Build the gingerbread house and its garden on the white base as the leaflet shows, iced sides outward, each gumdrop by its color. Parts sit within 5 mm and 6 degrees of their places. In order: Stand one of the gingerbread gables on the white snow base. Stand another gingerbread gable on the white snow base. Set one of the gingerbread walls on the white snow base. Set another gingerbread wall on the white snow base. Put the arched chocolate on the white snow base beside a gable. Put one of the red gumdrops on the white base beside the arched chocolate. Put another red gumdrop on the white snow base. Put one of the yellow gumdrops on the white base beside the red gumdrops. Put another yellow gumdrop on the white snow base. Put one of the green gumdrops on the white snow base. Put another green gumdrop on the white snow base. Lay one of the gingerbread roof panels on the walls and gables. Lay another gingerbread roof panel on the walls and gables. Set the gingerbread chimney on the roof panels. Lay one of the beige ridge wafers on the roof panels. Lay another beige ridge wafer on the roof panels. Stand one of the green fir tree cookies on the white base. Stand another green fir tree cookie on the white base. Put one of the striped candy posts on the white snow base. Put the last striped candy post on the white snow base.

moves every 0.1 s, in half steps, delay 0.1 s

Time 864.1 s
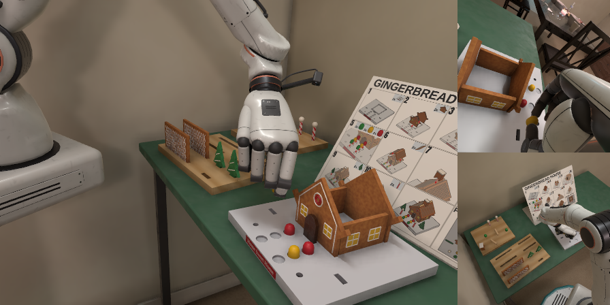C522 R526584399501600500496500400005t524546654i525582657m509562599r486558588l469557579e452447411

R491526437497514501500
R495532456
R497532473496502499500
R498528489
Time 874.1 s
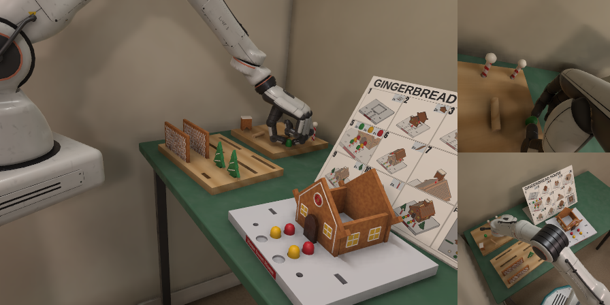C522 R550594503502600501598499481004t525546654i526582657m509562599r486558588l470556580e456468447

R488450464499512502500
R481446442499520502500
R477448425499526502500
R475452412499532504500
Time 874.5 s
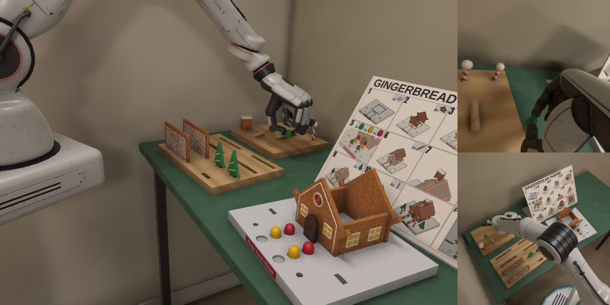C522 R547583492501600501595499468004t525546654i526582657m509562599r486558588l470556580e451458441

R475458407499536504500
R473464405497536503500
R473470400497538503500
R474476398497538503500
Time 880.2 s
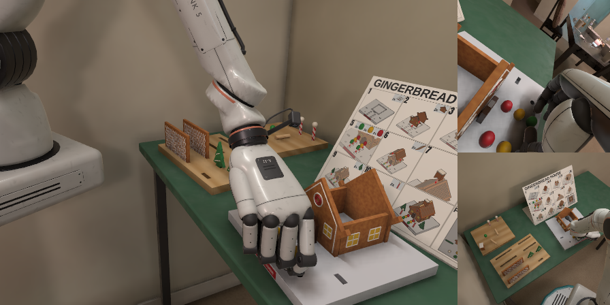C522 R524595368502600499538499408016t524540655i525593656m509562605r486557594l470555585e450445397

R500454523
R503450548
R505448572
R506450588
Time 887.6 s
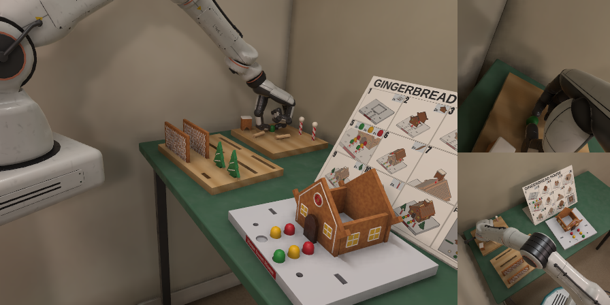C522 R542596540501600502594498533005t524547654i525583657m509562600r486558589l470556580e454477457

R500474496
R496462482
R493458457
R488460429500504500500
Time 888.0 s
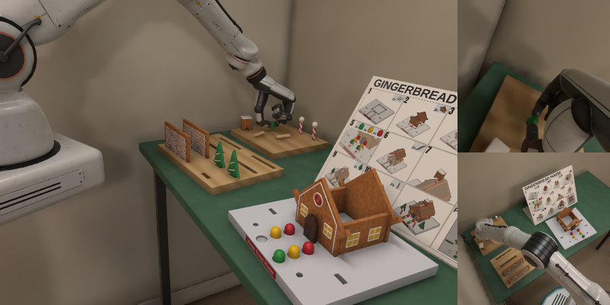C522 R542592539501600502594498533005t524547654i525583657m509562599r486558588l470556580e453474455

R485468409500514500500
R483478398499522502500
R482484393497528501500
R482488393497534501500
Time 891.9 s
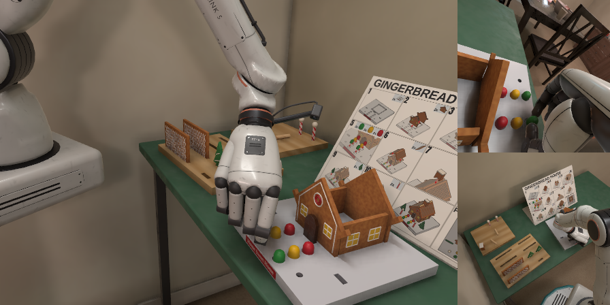C522 R518594383501600499487499401005t524547654i525583657m509562599r486558588l470556580e455449407

R498498499
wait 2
R498502499
R499504497
R501504498
R500502500
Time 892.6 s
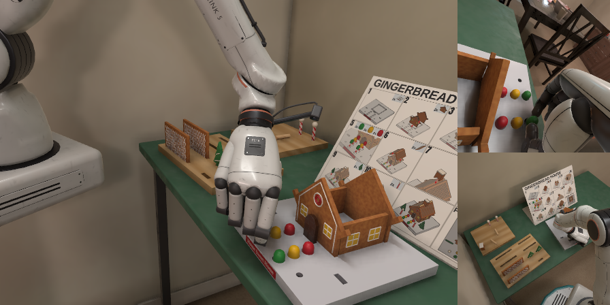C522 R518595383500600499487499401005t524547654i525583657m509562599r486558588l470556580e456449407

R497502501
R497502501
R498502499
R498504499
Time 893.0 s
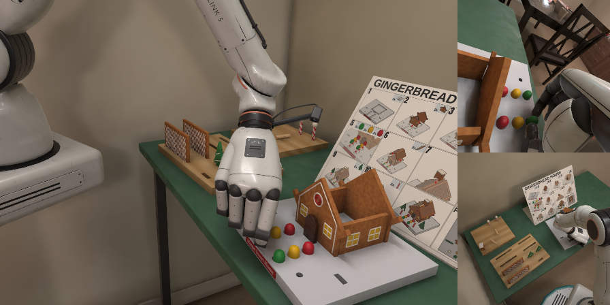C522 R518596383501600499487499401005t524547654i525583657m509562599r486558588l470556580e456449407

hold
R500502500
hold
hold
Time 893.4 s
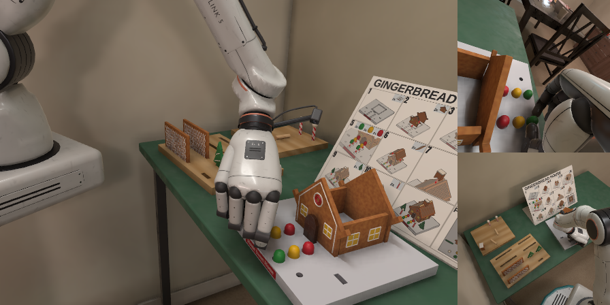C522 R518597383501600499487499401005t524547654i525583657m509562599r486558588l470556580e457450407

hold
Rt500501500
Rt500500499i500499500
Rt500499500i500501500
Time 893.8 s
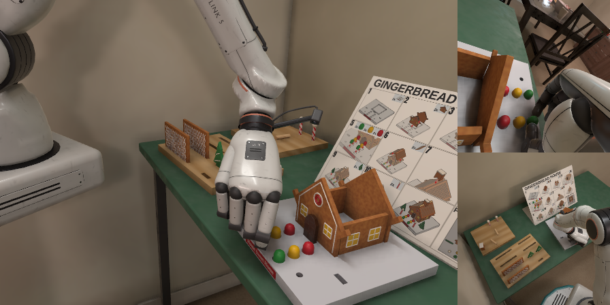C522 R518597383501600499487499401005t524547655i525583657m509562599r486558588l470556580e457450407

Rt500498500i500502500
Rt500497500i500503500
Rt500497500i499503500
Rt500494500i499508500m500500503r500499502l500500502
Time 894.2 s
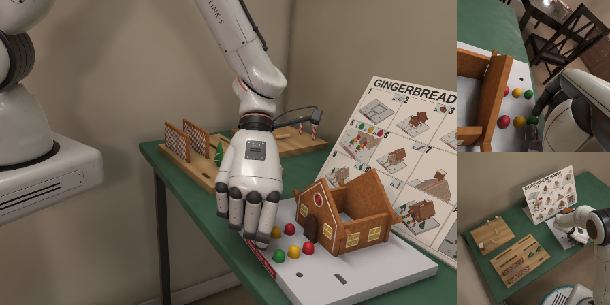C522 R518597383501600499487499401009t524544654i525586657m509562599r486558588l470556580e457450407

Rt500496500r500500503
Rm500500503r500500503l500500502
Rm500500504r500500503l501500502
Rr500500503l501500502
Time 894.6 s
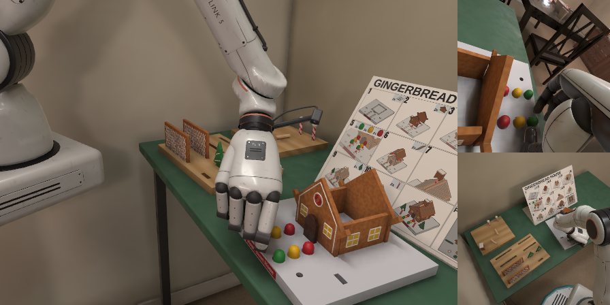C522 R518597383501600499487499401017t524540654i524593657m509562603r486558591l469556582e457450407

Rl501500502
R497490501r500499502l500499502
R497476501r500499501
R499460508500502500500
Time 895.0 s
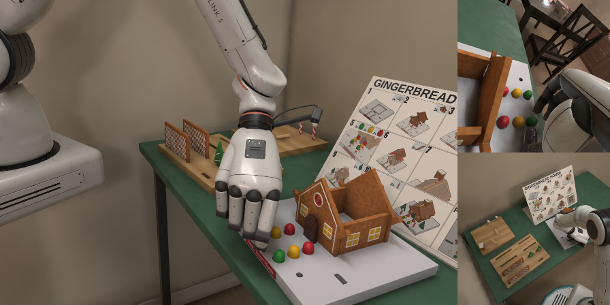C522 R518595383501600499487499401017t524540654i524593657m509562605r486557594l470555584e456449407

R504450525500504500500
R508448548500506500500
R511454568500510500500
R512462577500510500500
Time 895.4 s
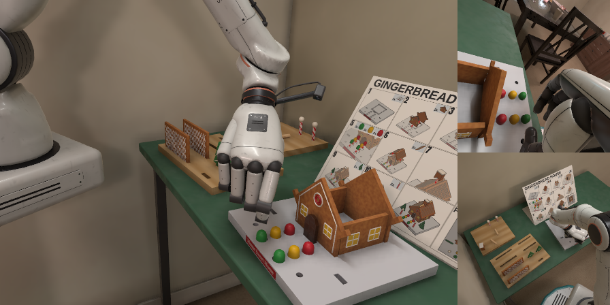C522 R520584393501600498482499402017t524540654i524593657m509562605r486557594l469555585e450446410

R511472573500510500500
R509480561502508501500
R506484551504506501500
R502486539504504501500
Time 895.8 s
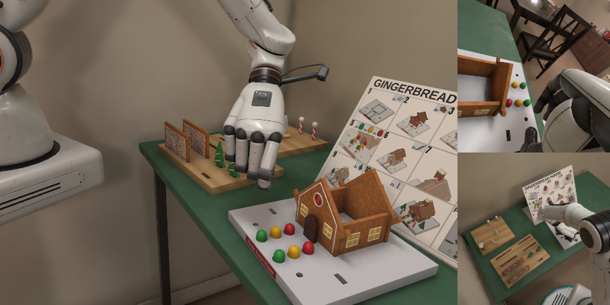C522 R522579407501600498477499403017t524540654i524593657m509562605r486557594l469555585e451447415

R502488529502504501500
R503492516
R500496506
hold
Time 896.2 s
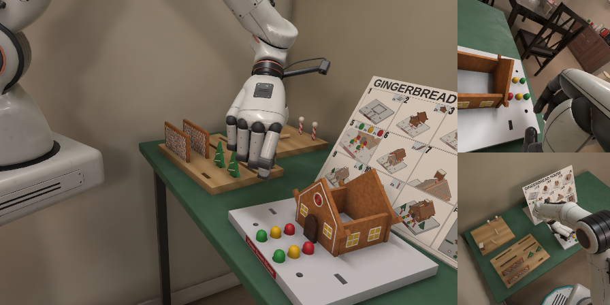C522 R522577411500600499475499403017t524540654i524593657m509562605r486557594l469555585e451447416

hold
R499498497
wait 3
R499498497
hold
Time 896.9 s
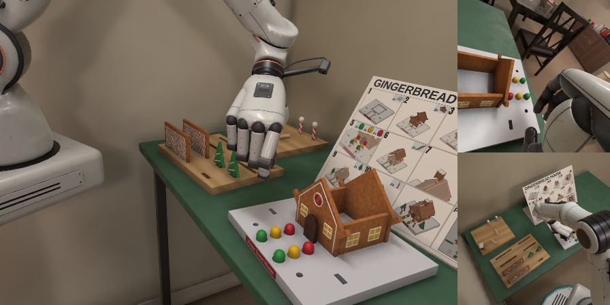C522 R522577411500600499475499403017t524540654i524593657m509562605r486557594l469555585e451447416

hold
hold
B496499500
B486497500
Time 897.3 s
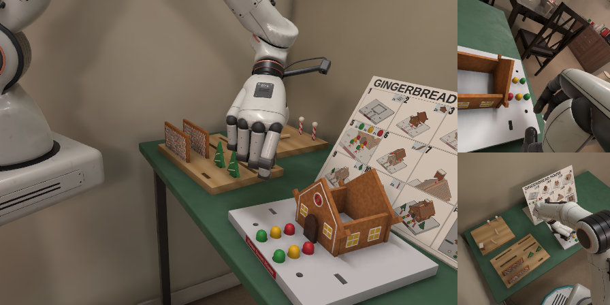C522 R522577410500600499475499403017t524540654i524593657m509562605r486557594l469555585e451447415

B471493500
B457490500
B449489500
B445488500
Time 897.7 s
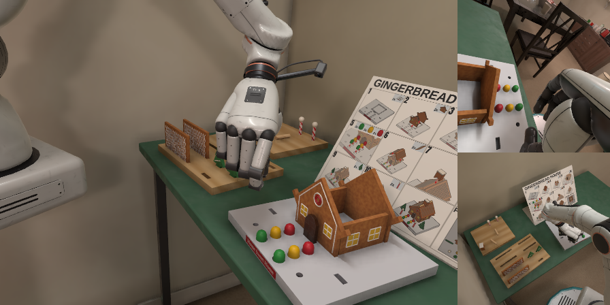C522 R515577394500600499475499403017t524540654i524593657m509562605r486557594l469555585e443447400

B448488500
B453489500
R499500502 B464492500
B477495500
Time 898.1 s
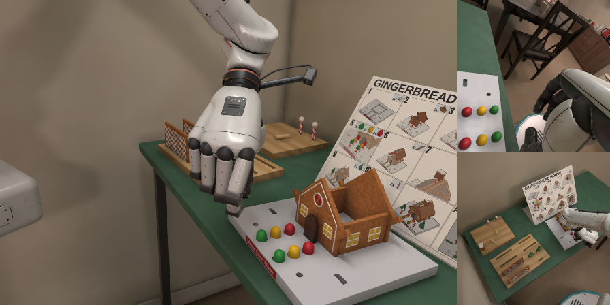C522 R506577375501600500475500403017t524540654i524593657m509562605r486557594l469555585e435447381

hold
hold
hold
hold
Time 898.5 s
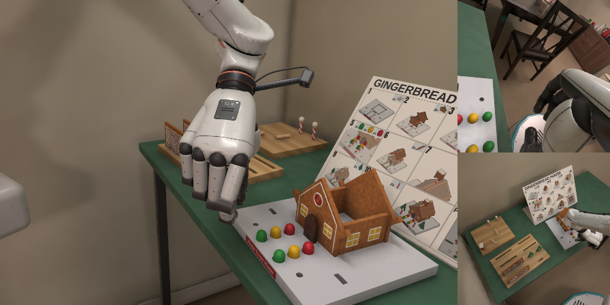C522 R505577374500600499475499403017t524540654i524593657m509562605r486557594l469555585e434447379

hold
Rt500500501
Rt501496506i499508509m499500509
Rt500478519i499526519m498510537
Rt500463522i502543519m498546564
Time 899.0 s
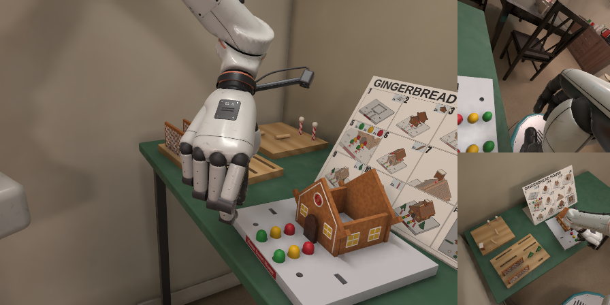C522 R505577373500600499475499403022t524537658i524599663m509561611r486557594l469555585e434447379

Rt498456514i510544509m500576559
Rt498466502i505524501m502569533
Rt498482497i507510498m502544507
Rt499492498m501519500
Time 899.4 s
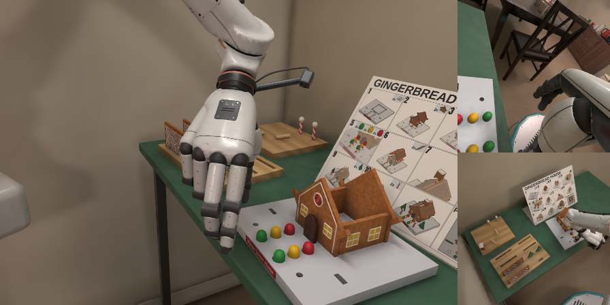C522 R505577373500600499475499403132t523489677i530646678m508636678r486557594l469555585e434447379

hold
hold
hold
R493494514t500504501i500491501m500496500
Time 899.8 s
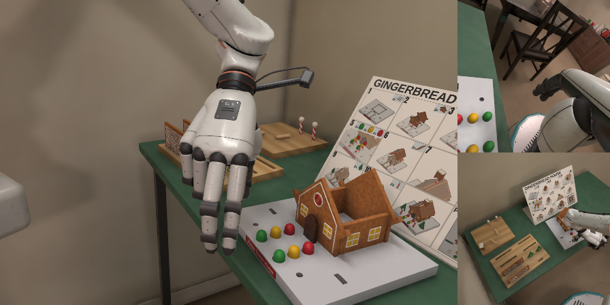C522 R505577373500600499475499403137t522484675i534648677m509649678r486557594l469555585e434447379

R488490532t500509501i500486501m500490500
R481486552t500514501i500485501m500488500
R475482567t499514500i500487500m500488500
R469478582t499512500i500487500m500488500
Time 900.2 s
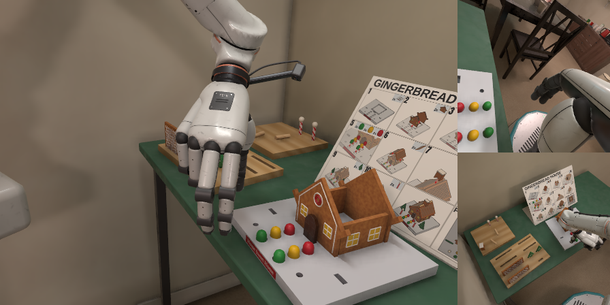C522 R502575382501600499475499403118t522496677i534633678m509638678r486557594l469555585e432447381

R465476594t500513500i500487500m500488500
R464478597502504501500t500514500i500487500m500488500
R466480598502510501500t500513500i500487500m500488500
R465482600504518501500t500511500i500488500m500488500
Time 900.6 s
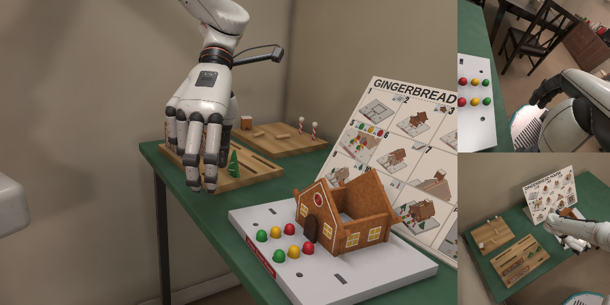C522 R494569405501600498471499404082t521515676i534614678m509621678r486557594l469555585e428447390

R465482600504526501500t500510500i500488500m500488500
R465482596503532503500t500510500i500488500m500488500
R464484597503536503500t500509500i500488500m500488500
R465486600504538501500t500509500i500489500m500488500
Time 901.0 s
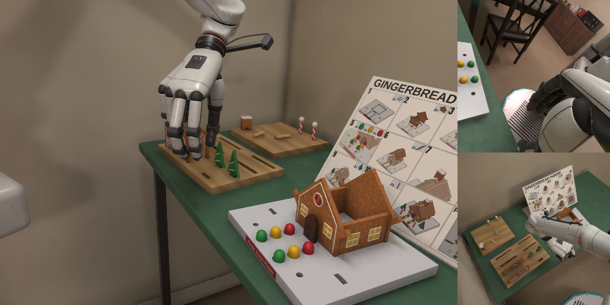C522 R486565427500600499450499413054t521527676i534598678m509606678r486557594l469555585e430453399

R466488598504538500500t500509500i500488500m500488500
R465490600504540500500t500510500i500495500m500488500
R463490599504538501500t500510500i500495500m500489500
R465494600504536501500t500510500m500495500
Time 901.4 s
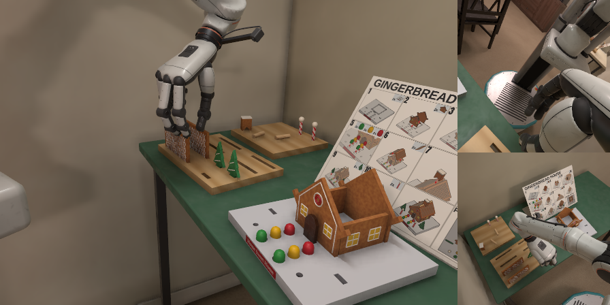C522 R478563450500600499427499431030t521538677i534589678m509590678r486557594l469555585e432460408

R465498600504532500500t500499500i500499500m500499500
R467502594504522500500t500501499i500498499m500498499r500500498l501501498
R466506592504514500500t500502500i499500500m500498500r499500500l501500500
R470512581t500505500i500500501
